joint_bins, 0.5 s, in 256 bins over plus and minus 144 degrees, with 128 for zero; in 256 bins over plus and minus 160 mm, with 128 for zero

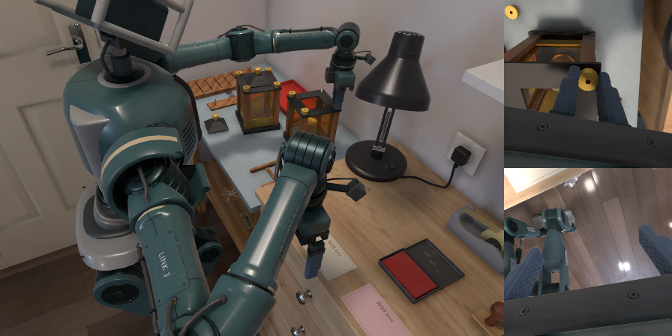R joints 113 91 -87 135 -72 109 -134, 269 -349 1033, 0 -1 -100, 0 -100 1, 110. L joints 86 17 -73 52 77 -100 21, 609 152 964, 0 -1 -100, -22 -98 1, 21. Torso joints 359. Base. Camera 64 -730 1597, 22 71 -67, 95 -30 0

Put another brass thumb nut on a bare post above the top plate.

128 128 128 128 128 128 128 255 129 128 126 128 130 129 76 39 129 128 128 128
